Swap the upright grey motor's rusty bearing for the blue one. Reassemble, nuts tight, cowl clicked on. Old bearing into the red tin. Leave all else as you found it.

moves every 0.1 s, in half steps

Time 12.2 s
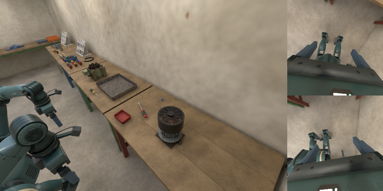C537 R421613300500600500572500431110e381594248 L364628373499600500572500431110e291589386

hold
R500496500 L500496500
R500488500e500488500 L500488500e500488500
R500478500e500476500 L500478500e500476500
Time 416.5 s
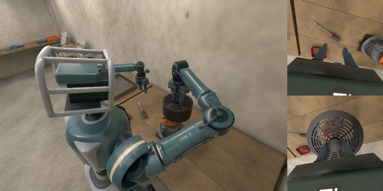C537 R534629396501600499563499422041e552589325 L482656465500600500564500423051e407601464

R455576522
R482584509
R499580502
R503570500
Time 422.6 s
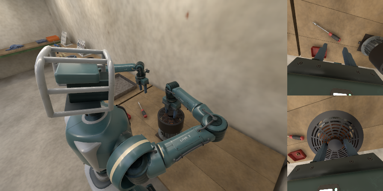C537 R528659399500600500564500423055e554604328 L482656465500600500564500423051e407601464

R500456494
R502440470
R502438442
R506448406
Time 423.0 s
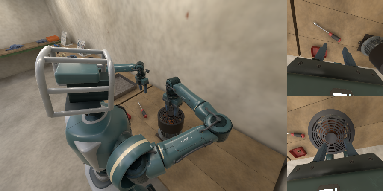C537 R528648393500600500564500423055e555599323 L482656465500600500564500423051e407601464

R506462382
R504474368
R505482370
R503488390e498496394
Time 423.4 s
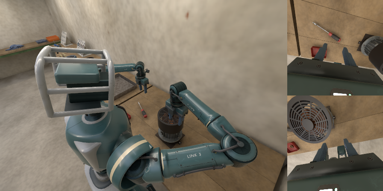C537 R529642368500600501564500423055e559598299 L482656465500600500564500423051e407601464

R502494420497500500500e495498422
R499498457
R502500486
R501500498
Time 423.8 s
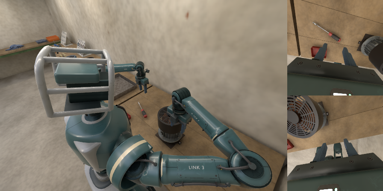C537 R529641357500600500564500423055e558598288 L482656465500600500564500423051e407601464

hold
hold
hold
hold
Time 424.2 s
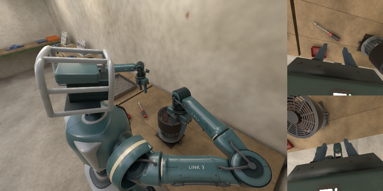C537 R529641357500600499564500423055e558598288 L482656465500600500564500423051e407601464

hold
hold
hold
hold
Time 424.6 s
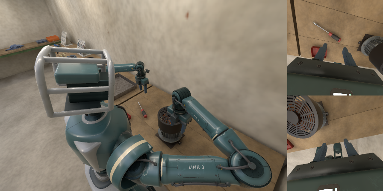C537 R529641357500600499564500423055e558598288 L482656465500600500564500423051e407601464

done
